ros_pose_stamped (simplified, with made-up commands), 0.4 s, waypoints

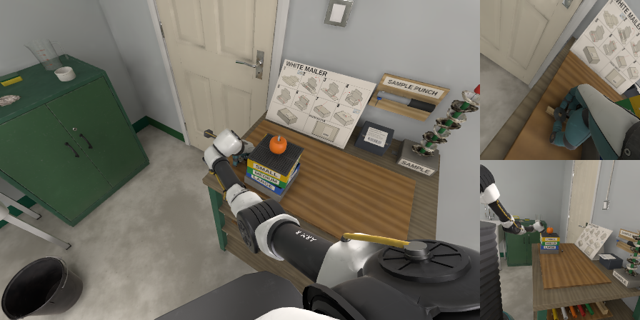R 601 -277 10, -1 2 -100, 54 -84 -2, 15, tips 17 24 107, 17 65 108, 6 44 74, -10 40 66, -22 39 60. Base. Head -24 49. Camera 64 -35 694, 60 -27 -76, -41 -91 0
pose: {position: {x: 0.6009, y: -0.2774, z: 0.0104}, orientation: {x: -0.959, y: -0.282, z: 0.003, w: 0.011}}
gripper: {position: 0.0150}
thumb: {thumb_x: 0.0168, thumb_y: 0.0243, thumb_z: 0.1067}
index: {index_x: 0.0174, index_y: 0.0650, index_z: 0.1084}
middle: {middle_x: 0.0062, middle_y: 0.0435, middle_z: 0.0744}
ring: {ring_x: -0.0099, ring_y: 0.0402, ring_z: 0.0660}
little: {little_x: -0.0217, little_y: 0.0393, little_z: 0.0595}
base: {forward: 0.0000, left: 0.0000, turn_left: 0.000}
head: {pan: -0.419, tilt: 0.854}

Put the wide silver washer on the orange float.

pose: {position: {x: 0.6009, y: -0.2775, z: 0.0102}, orientation: {x: -0.959, y: -0.282, z: 0.003, w: 0.011}}
gripper: {position: 0.0000}
thumb: {thumb_x: 0.0177, thumb_y: 0.0302, thumb_z: 0.1045}
index: {index_x: 0.0184, index_y: 0.0600, index_z: 0.1054}
middle: {middle_x: 0.0063, middle_y: 0.0436, middle_z: 0.0703}
ring: {ring_x: -0.0099, ring_y: 0.0402, ring_z: 0.0619}
little: {little_x: -0.0207, little_y: 0.0393, little_z: 0.0565}
base: {forward: 0.0001, left: 0.0001, turn_left: 0.000}
